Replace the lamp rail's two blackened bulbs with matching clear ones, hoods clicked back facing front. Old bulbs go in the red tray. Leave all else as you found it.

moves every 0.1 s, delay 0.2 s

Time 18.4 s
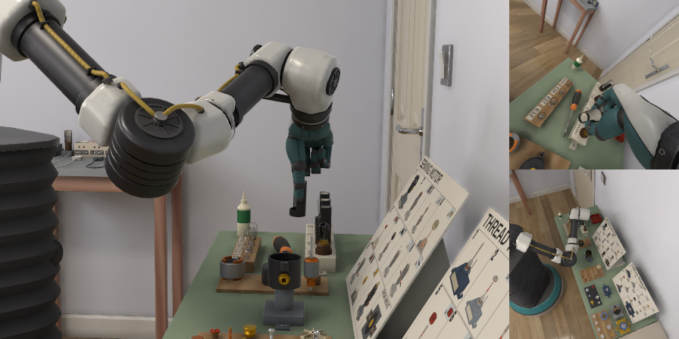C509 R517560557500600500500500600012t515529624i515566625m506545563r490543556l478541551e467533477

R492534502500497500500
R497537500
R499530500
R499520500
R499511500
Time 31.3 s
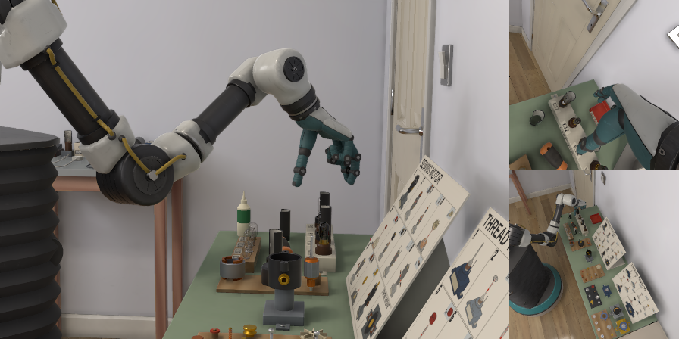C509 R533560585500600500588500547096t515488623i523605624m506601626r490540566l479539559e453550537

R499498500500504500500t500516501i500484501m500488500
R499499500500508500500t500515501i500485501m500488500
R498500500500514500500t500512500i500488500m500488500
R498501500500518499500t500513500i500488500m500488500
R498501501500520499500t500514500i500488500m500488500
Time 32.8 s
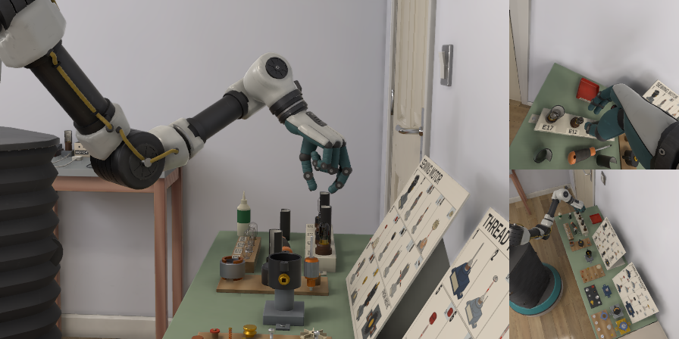C509 R533563586500600500592500462022t515528624i524565626m506565625r490540566l479539559e448546553

R499500500500518500500t500498501i500501500m501500500r500500501l500500501
R499500500500514500500i500502500m500501500
R498499500500508500500
R498498500500504500500
R499499500500502500500
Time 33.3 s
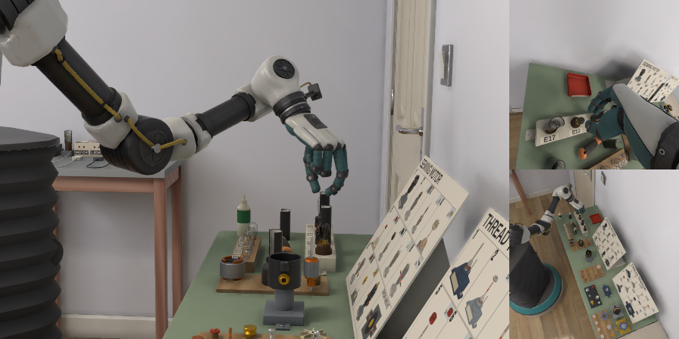C509 R533564586500600500576500434019t515530624i524564625m506564625r490540566l479539560e451541558

R499499500500501500500
R499498500500501500500
hold
hold
hold
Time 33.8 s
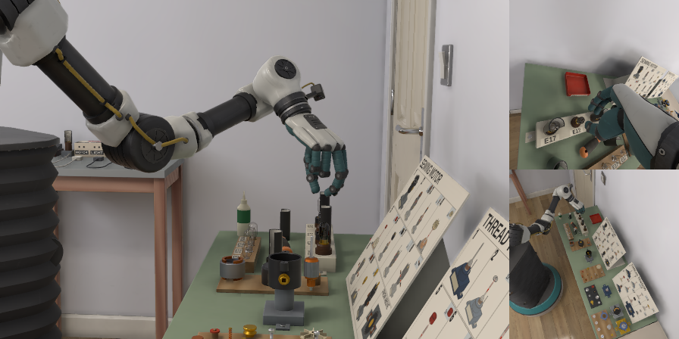C509 R532564586500600500573500432021t515529624i524565625m506565625r490540566l479539560e451540559

R499503500500505499500
R498507501500511499500
R498509501500516500500
R499510501500519500500
R499511500500521500500
R499511500500521500500
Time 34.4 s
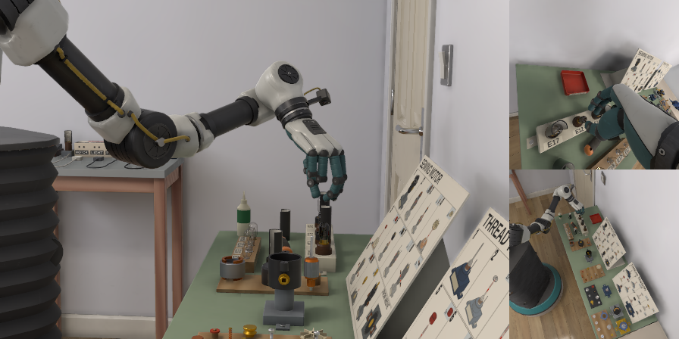C509 R532567586500600500563500422021t515529624i524565625m506565625r490540566l479539560e452537561

R499513500500515500500
R499514500
R499509499
R498502499500500500500
hold
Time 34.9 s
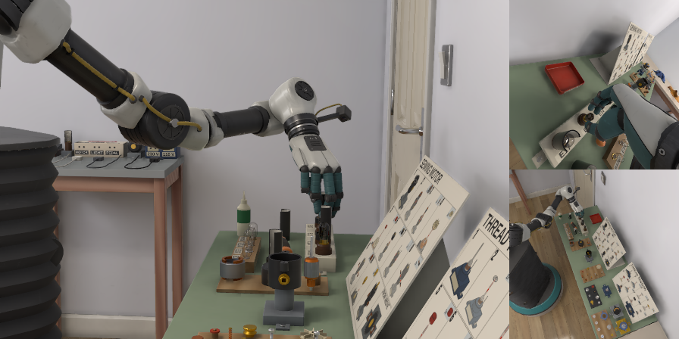C509 R533575586500600500537500407021t515529624i524565625m506565625r490540566l479539560e457531564

hold
R499498501t500505500i500496500m500496500
R499498501500499500500
R499498500i500496500m500496500
R499498499500499500500t500504500i500495500m500496500
Rt500499500m500495500
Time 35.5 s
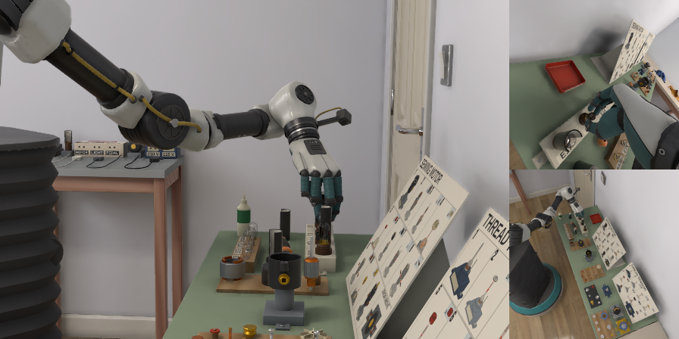C509 R533576586500600500538500407015t515532624i524562625m506562625r490540566l479539560e457531564

R499498500500497499500i500495500m501500500
R498498500500488499500t500506498i500498499m500498499
R498498500500478500500t501516495i499496498m500495497r500500498l500500498
R498498500500473500500t501520494i498494497m499492497r500500497l501500497
R499498500500472500500t501517494i498492497
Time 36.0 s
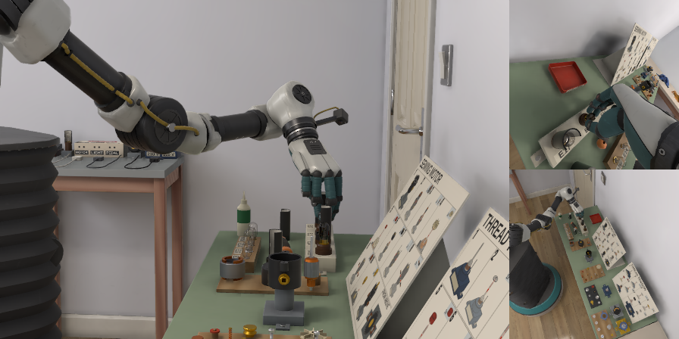C509 R533576586500600500546500411012t515532624i524558626m507559625r490540566l479539560e455534562

R499498499500471500500m500493497r500500497l501501497
R499498499500470500500t498516494i499490496r500500497
R499498499500471499500t496516494m500494497l501500498
R499498500500471499500t494516494r500500497l500500498
R499497500500470500500t493519493i498490496l500500498
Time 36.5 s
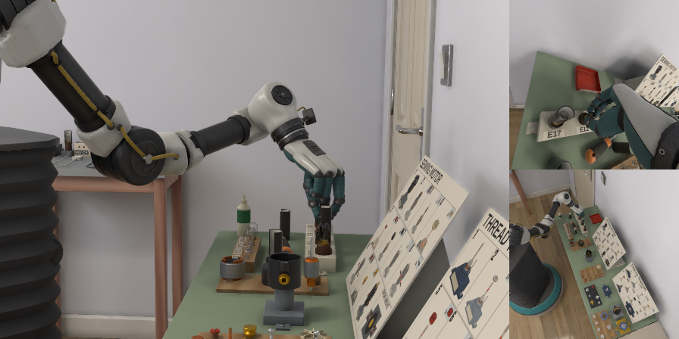C509 R532576586499600500584500446007t520536624i524559625m506557624r490540562l479540556e447545554

R499497500500470500500t493521492i497488496m500495497r500501497l500500498
R499497500501470500500m500494497l500501498
R499497500501472500500t492521491
R499498499500482500500r499501499
R499498499m500491495r499501499l500501499
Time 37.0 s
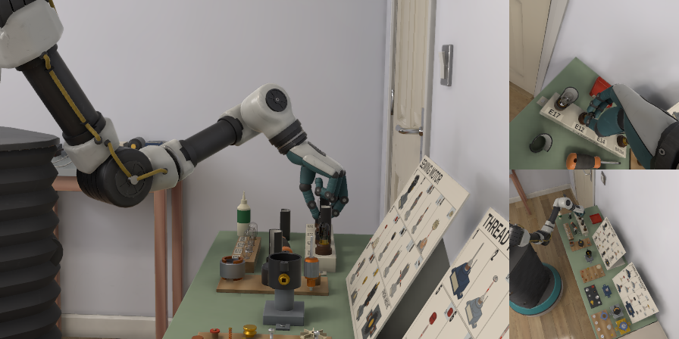C509 R532576586500600500600500498006t520537624i524559625m506557624r490541558l479540553e444552545

hold
hold
R500498498500488500500t497519493i498491497m500491496r500501499
R500498498500475500500t497516494i499493497m500492497
R500498498500466500500t497514495m500493497r500502499
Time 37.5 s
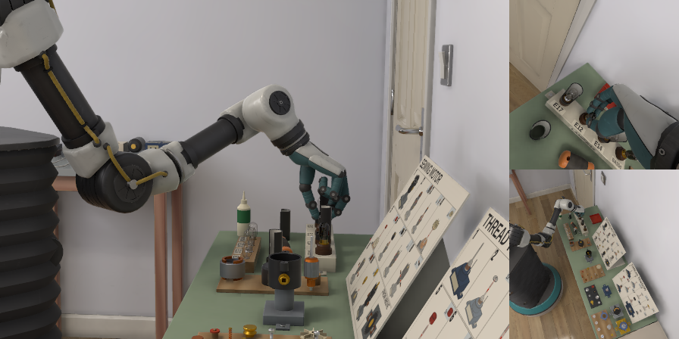C509 R532576586500600500599500515007t516536624i524557625m506559625r490542557l478541551e444554541

R500498498500460500500t497513495i499494497
R500498498500457500500t497512495i498496498
R501498498500456500500t497511496
R501498498500456500500i499496499m500494498
R501498498500457500500t496510497
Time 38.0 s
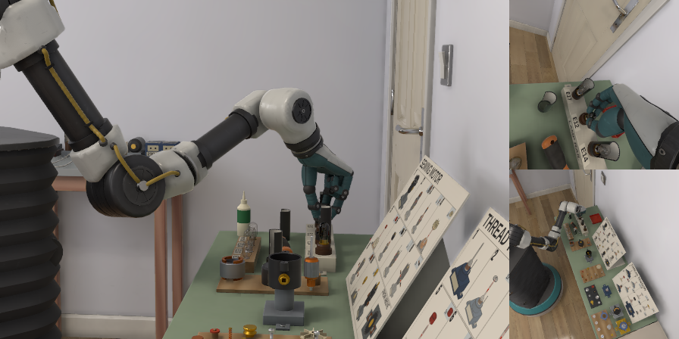C509 R532576586500600500571500571008t515536624i524557625m506559625r490543556l478541551e452553528

R501498498500462500500
R501498499500469501500
R501498499500482501500
hold
R500498499
